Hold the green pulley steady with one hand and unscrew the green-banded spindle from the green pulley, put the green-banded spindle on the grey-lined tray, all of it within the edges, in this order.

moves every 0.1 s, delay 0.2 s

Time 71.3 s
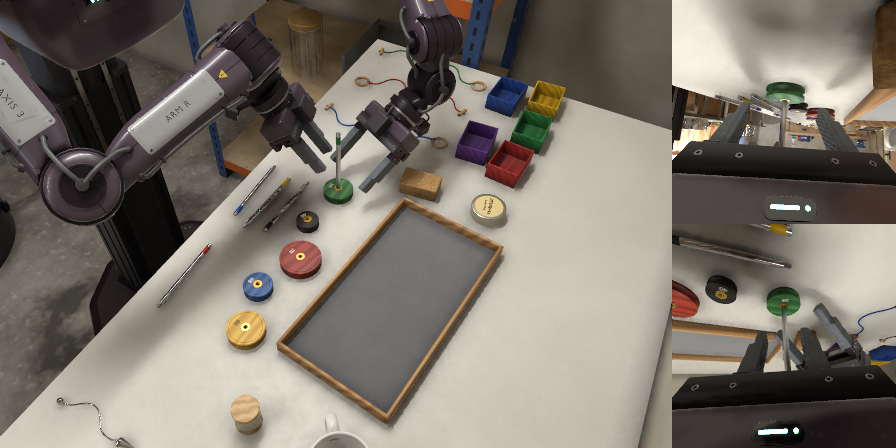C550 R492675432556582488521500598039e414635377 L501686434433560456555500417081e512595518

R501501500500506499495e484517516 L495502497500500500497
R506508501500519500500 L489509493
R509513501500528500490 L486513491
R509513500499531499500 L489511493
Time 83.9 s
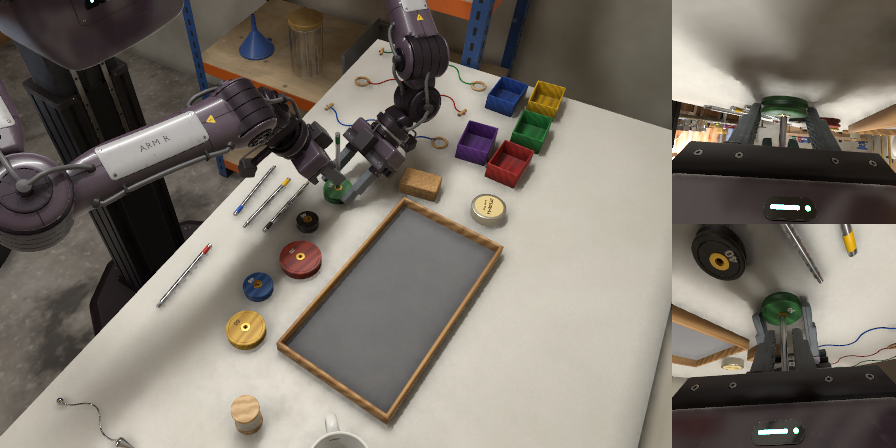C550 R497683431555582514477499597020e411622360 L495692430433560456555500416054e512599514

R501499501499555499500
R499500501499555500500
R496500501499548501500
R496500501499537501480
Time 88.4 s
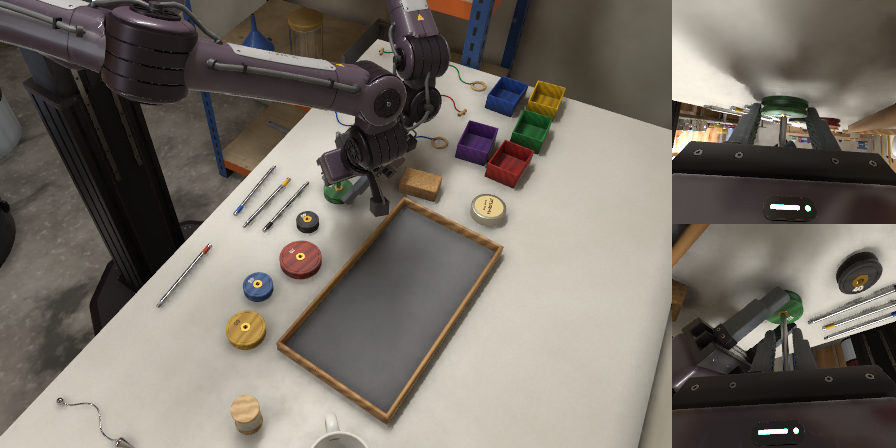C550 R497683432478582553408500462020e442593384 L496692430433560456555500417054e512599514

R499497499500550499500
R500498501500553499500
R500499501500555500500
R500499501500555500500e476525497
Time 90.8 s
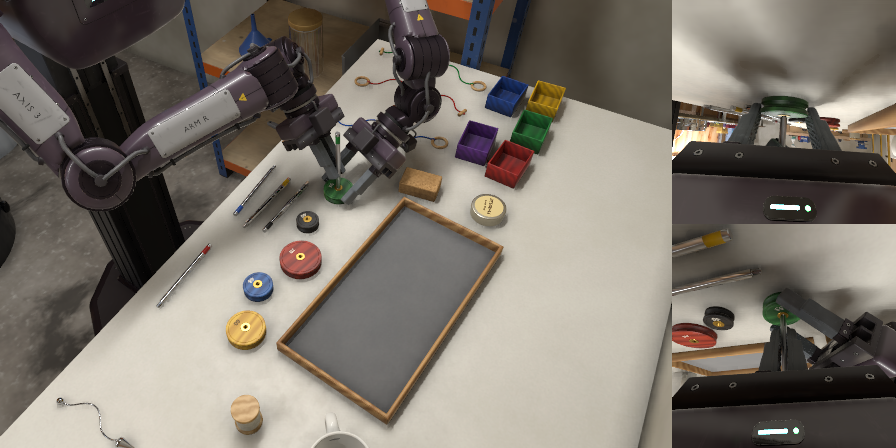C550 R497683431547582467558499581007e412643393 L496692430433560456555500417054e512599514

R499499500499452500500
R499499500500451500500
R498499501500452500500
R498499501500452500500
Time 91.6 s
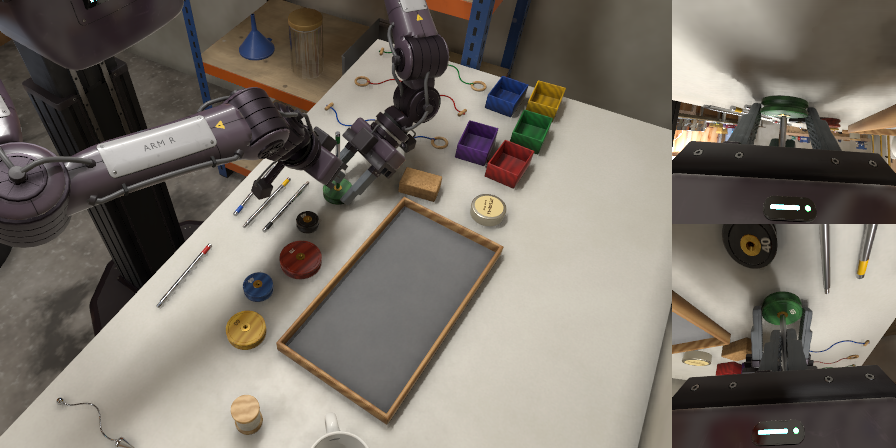C550 R497683431533582547418500557007e414611356 L495692430433560456555500417054e512599515

R498500502500452500500
R497500502500452500500
R497500501500460499500
R497500501500469499513
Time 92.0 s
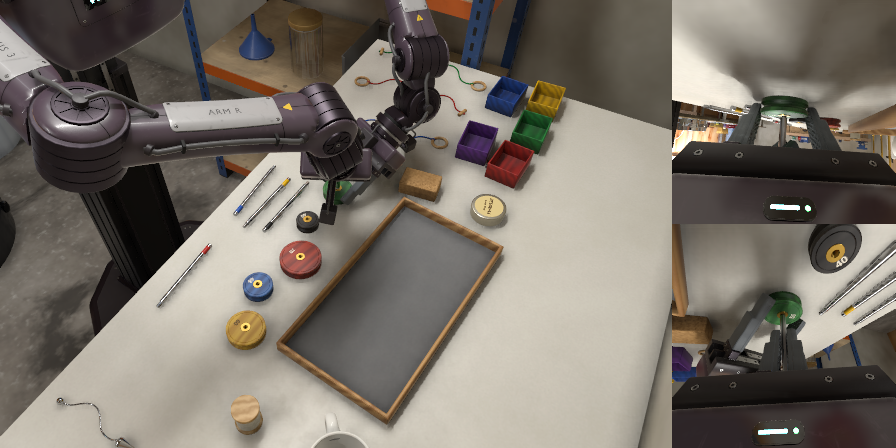C550 R497683431492581557401499487007e435598371 L495692430433560456555500416054e512599515

R498499501500480499500
R498499501499490499500
R497499500
hold
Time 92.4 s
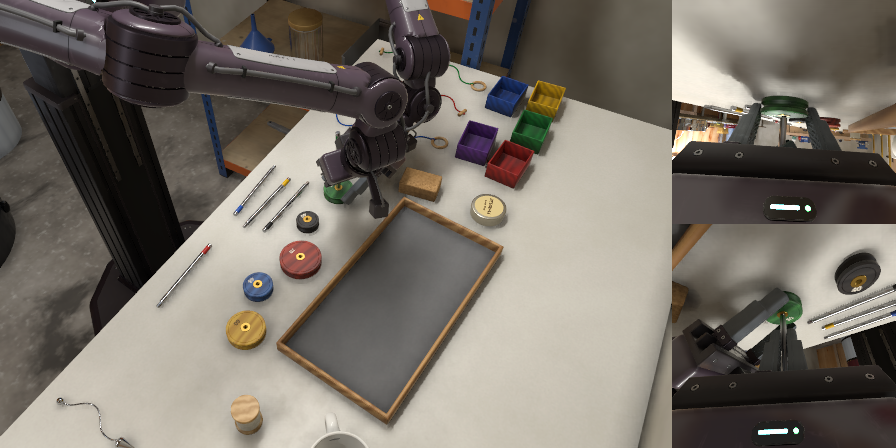C550 R497683431474582552411500455013e444592389 L496692430433560456555500417054e512599515

R497499500500500500500
hold
R498500500
R498500500
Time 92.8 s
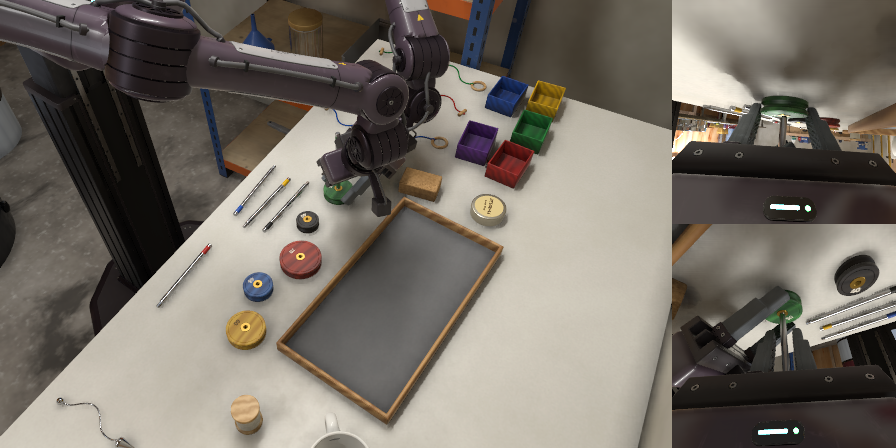C550 R497683431474582551411500455020e444592390 L496692430433560456555500416054e512599514

hold
hold
R496501501500513500500
R496501501500527500500e474516446
R497499498500537500500e462523439
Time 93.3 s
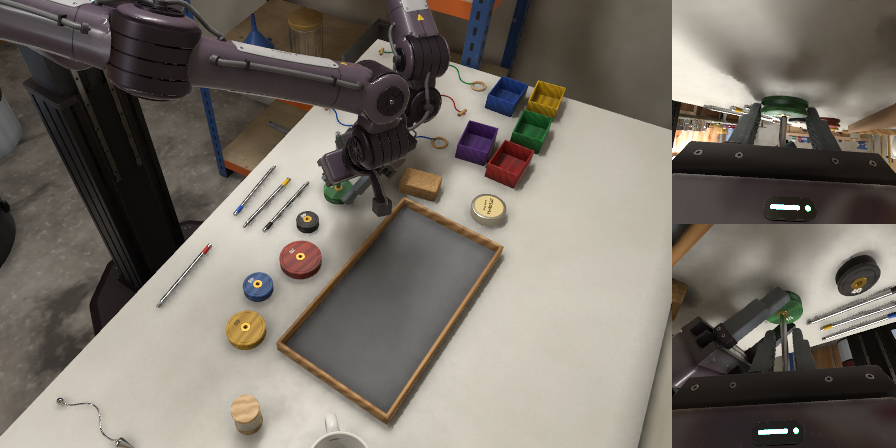C550 R497683431474582551411500455020e444592390 L496692430433560456555500417054e512599514

R498498499500543500500
R499498499500548499500
R500498500500553499500
R500498501500555500500e461529483
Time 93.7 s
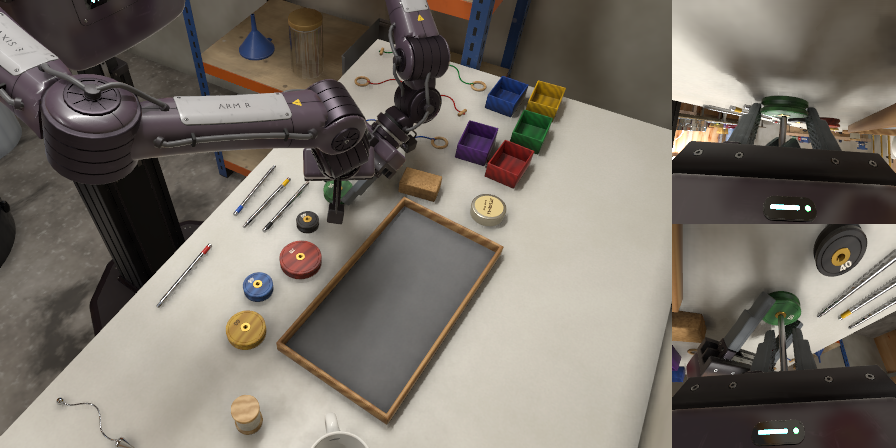C550 R497683431508582556401499515020e422606360 L495692429433560456555500416054e512599514

R500499501500555500500
R500500500500555500500
R499500499500555500500
R499500499500555500500
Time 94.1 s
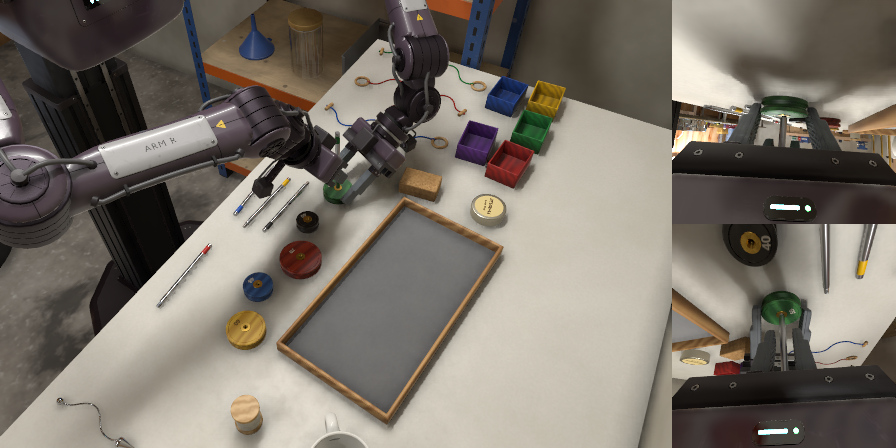C550 R497683431548582531446500584020e410619358 L495692430433560456555500417054e512599515

R500500500499556500500
R501499501499555499500
R499499501499555500500
R497501500499549501500
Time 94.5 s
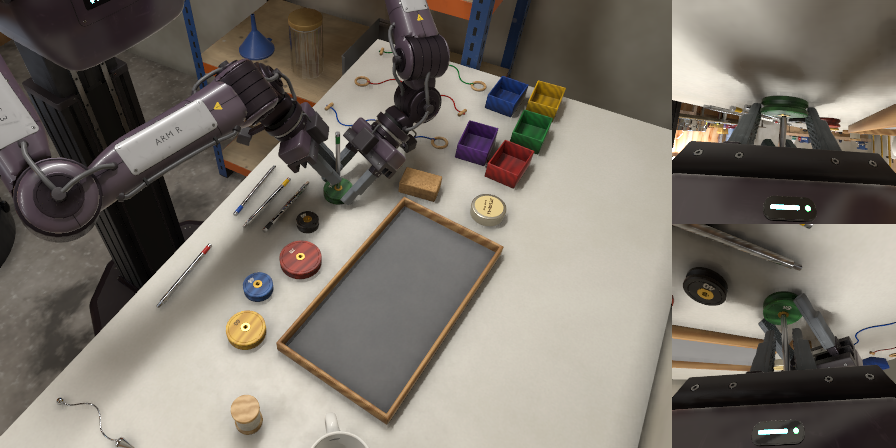C550 R497683431555582485528499596020e412638381 L496692430433560456555500416054e512599514

R496501501499538501480
R497499500499523500500
R498499500499509500500
hold
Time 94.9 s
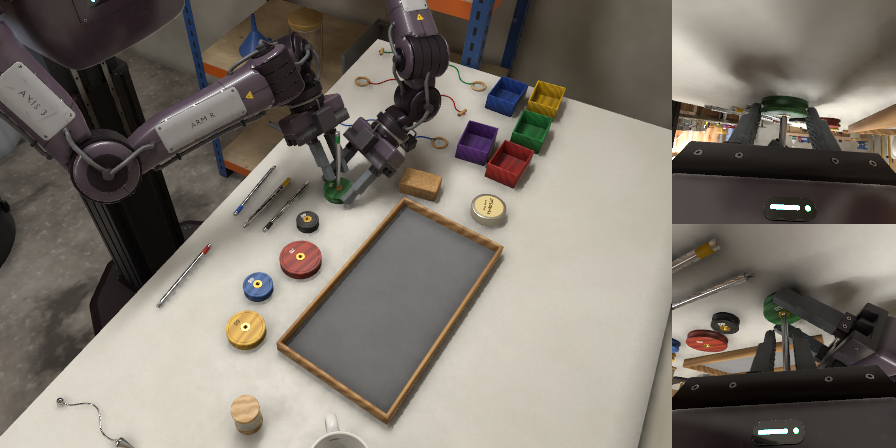C550 R497683431533582454582500558020e414644401 L496692430433560456555500416054e512599514

hold
hold
hold
R499500500500493500500
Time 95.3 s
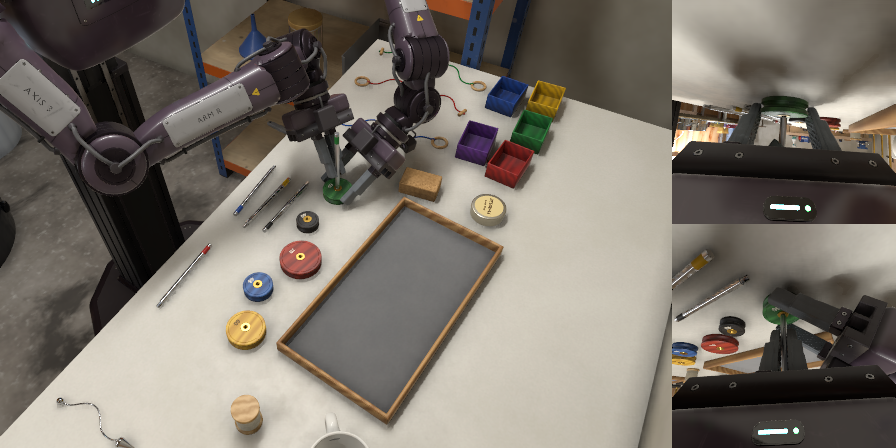C550 R497683431531582452584500554007e414644402 L495692430433559456555500416054e512599514

R499500500500482500500
R499499499500470500500
R499499500500459500500
R499499500499453500500
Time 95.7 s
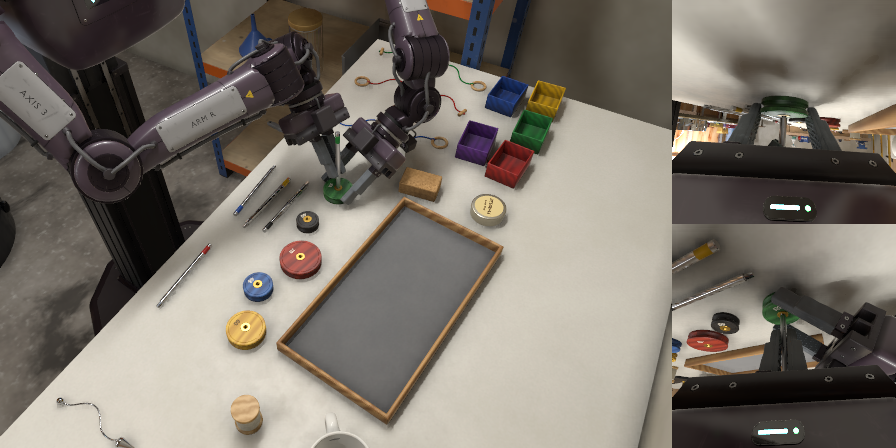C550 R497683431543582462566499575006e412643393 L495692430433560456555500417054e512599514

R499500500499452500500
R499500500500452501500
R498500500500452501500
R498500501500452500500
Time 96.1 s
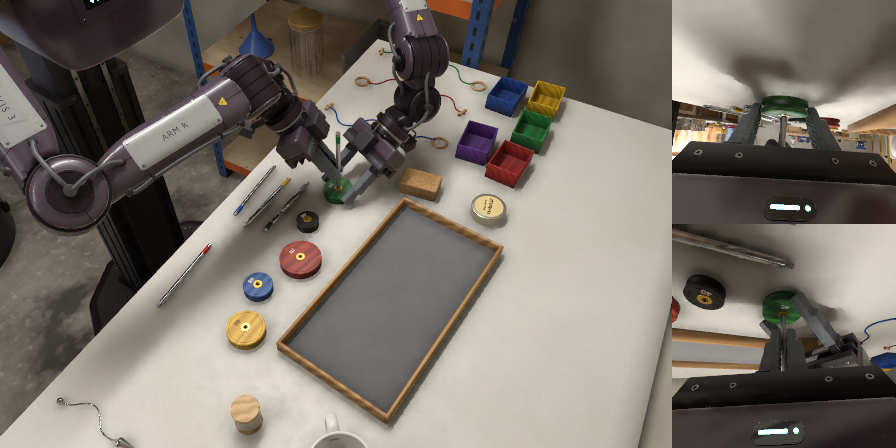C550 R497683431557582500500500600006e413626365 L496692430433560456556500417054e512599514

R498500501500452500500 L499499501500500499500
R498500501500452500500
R498500501500451500500e520475500 L499499500
R498500501500452500500
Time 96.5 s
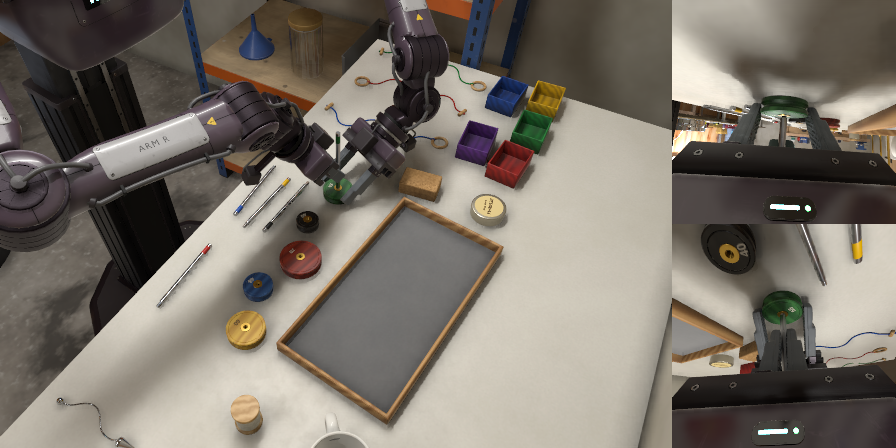C550 R497683431546582535439500579006e410617356 L495692430433560456556500417054e512599515

R498500501499452500500
R498500501499453500500
R497501501500454500500
R497501501500459500500
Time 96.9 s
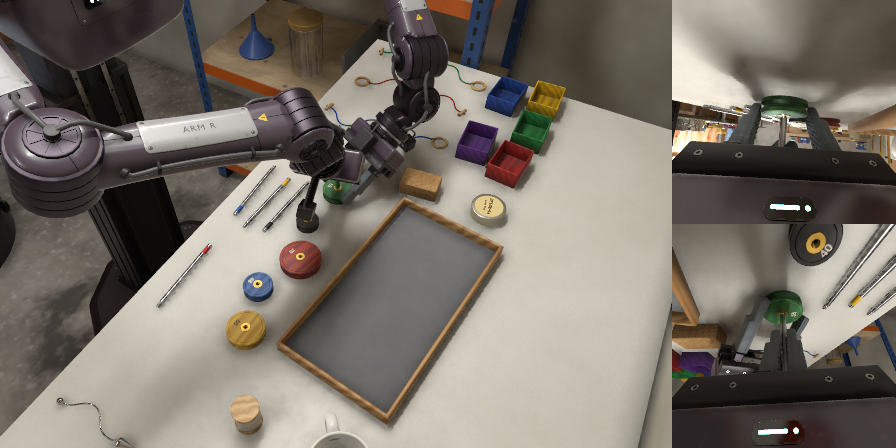C550 R497683431505582558400500508006e427602364 L495692430433560456555500417054e512599515

R497501501499467500500
R498500500498478499513
R499499500498489499500
R498499500499495500500
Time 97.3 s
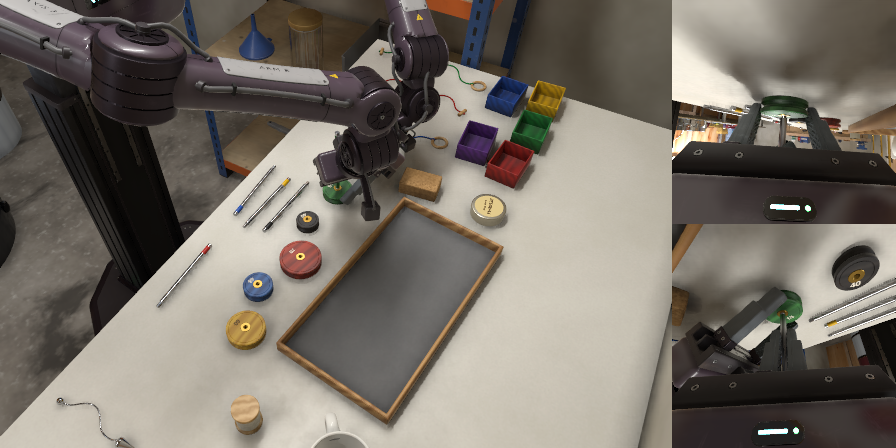C550 R497683431477581554408500461006e441594382 L495692430433560456555500417054e512599515

hold
hold
hold
hold
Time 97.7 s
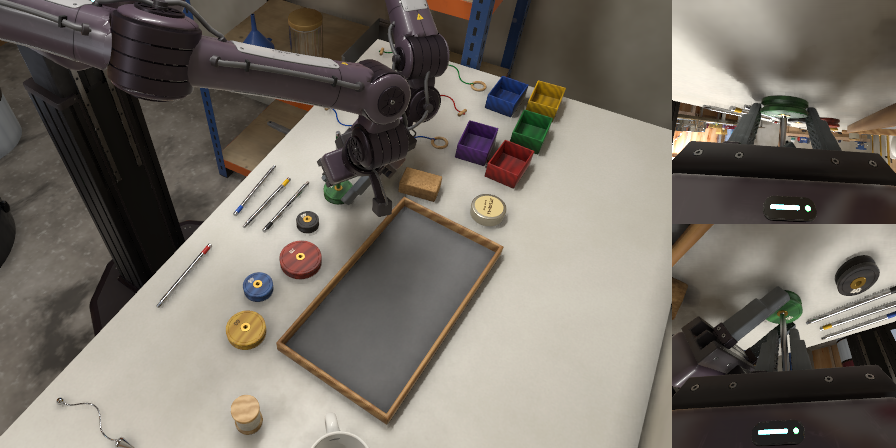C550 R497683431474582551411500454019e445592390 L496692430434560456556500417054e512599515

hold
hold
R496501500500513500500e489506472
R496501501500527500500e474516445
R497499498500537500500e460525439
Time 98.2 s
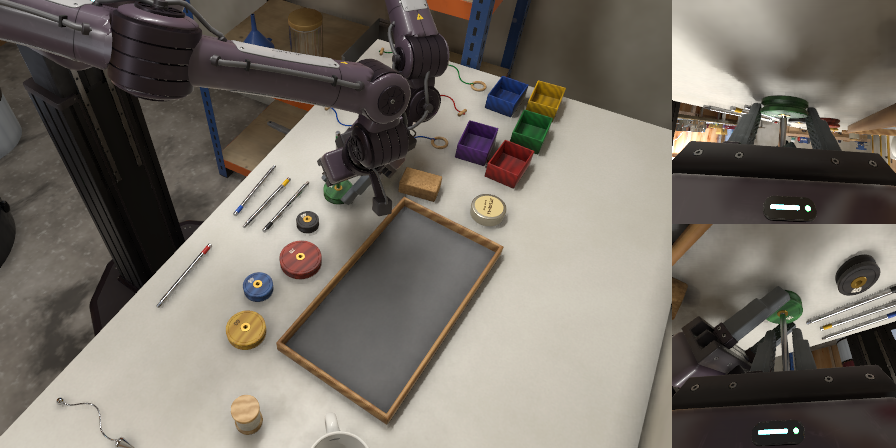C550 R497683432475582552410500457019e442593385 L496692430433560456555500417054e512599515

R499498498500544500500
R500498500500549499500
R500498501500552499500
R500499500500555500500
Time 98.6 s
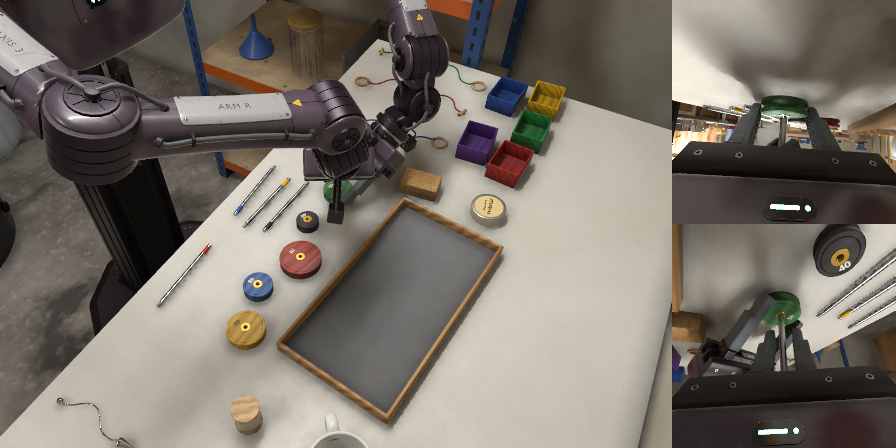C550 R497683431503582557400499506019e428603365 L495692429433560456555500417054e512599515

R500499500500556500500e474525496
R499500500500555500500
R499500499500555500500
R499500499500555500500
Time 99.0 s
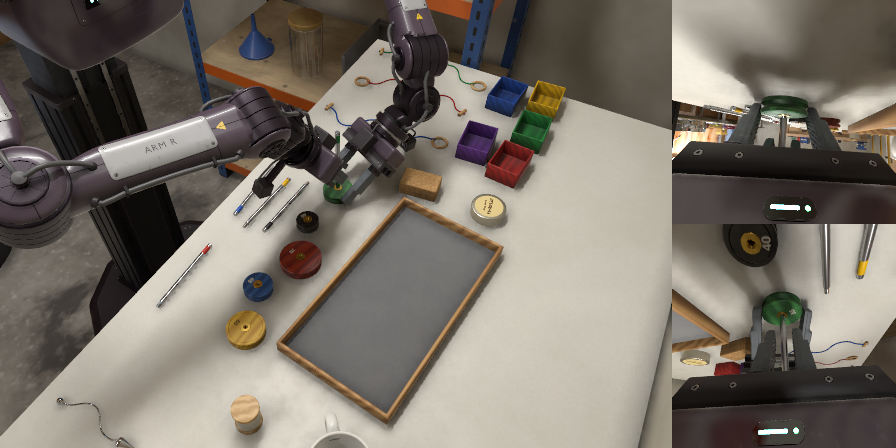C550 R497683431548582531446500584019e410619358 L495692430434560456555500417054e512599515

R499500500499555500500
R501499501499556499500
R500499501499556500500
R497500501499549501500
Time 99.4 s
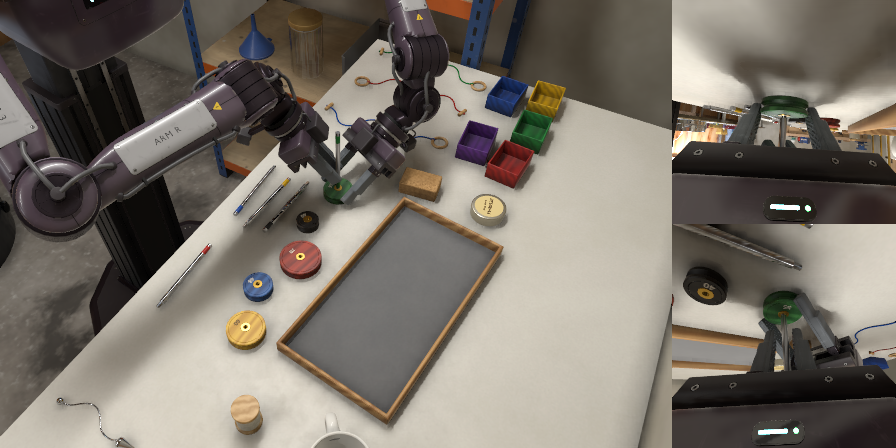C550 R497683431555582485528499596019e412638381 L495692430433560456555500417054e512599515

R496501501499537501480
R497500500499523500500
R498499500499509500500
hold
